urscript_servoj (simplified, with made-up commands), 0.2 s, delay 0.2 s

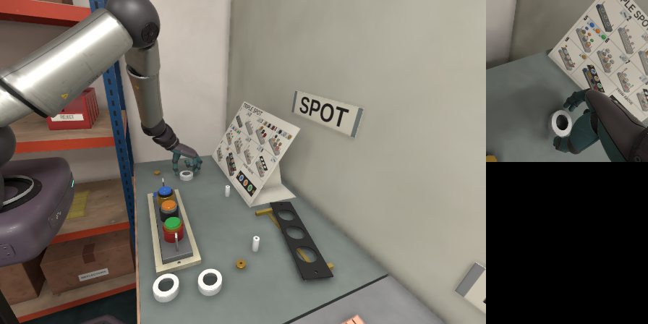R joints -20 55 34 104 72 -42 -60, 467 341 33, 0 0 -100, 99 17 0, 59, tips 15 9 124, 24 84 125, 7 84 125, -10 40 66, -21 39 60. Torso joints 702. Base. Camera 320 -479 472, 40 81 -43, 91 -40 7
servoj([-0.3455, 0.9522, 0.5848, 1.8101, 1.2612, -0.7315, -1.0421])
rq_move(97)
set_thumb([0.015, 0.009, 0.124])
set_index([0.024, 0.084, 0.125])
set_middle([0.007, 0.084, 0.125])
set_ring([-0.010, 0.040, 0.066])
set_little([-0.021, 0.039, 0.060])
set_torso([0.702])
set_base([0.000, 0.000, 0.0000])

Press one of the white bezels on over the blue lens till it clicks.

servoj([-0.3399, 0.9873, 0.5910, 1.8043, 1.2171, -0.7469, -1.0134])
rq_move(165)
set_thumb([0.015, 0.017, 0.124])
set_index([0.024, 0.075, 0.125])
set_middle([0.007, 0.075, 0.125])
set_little([-0.022, 0.040, 0.059])
set_base([0.000, 0.000, 0.0001])
